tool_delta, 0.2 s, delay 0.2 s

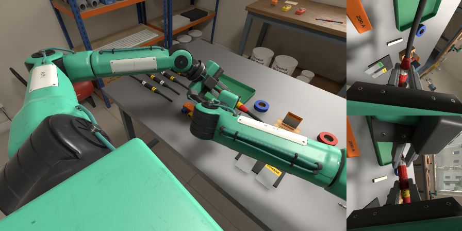R 198 426 449, 57 40 71, 27 -92 29, 20. L 178 434 500, 76 64 -8, 61 -68 42, 20. Camera 1450, 0 73 68, 100 0 0

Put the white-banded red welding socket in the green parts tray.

R500503501550499527480 L499500500500500500480
